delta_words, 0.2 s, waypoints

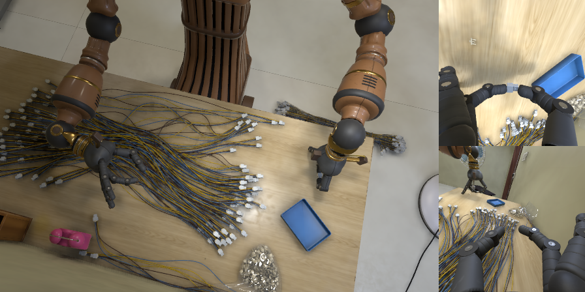R -219 905 216, 89 10 -44, -37 -39 -84, 24, tips 0 -22 145, 23 102 129, 0 19 147, -23 102 129. L 303 1008 230, -6 97 -23, -13 -24 -96, 16, tips 0 19 129, 23 -96 135, 0 -15 131, -23 -94 137. Camera 1056, 1 95 31, 100 -1 0

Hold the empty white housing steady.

R right 0 tipaway 0 open 1t500500500i500500500m500500500r500500500 L left 31 up 22 tipnear 2 ccw 5 tipleft 7 close 3t500499499i500497497m500502499r500495496
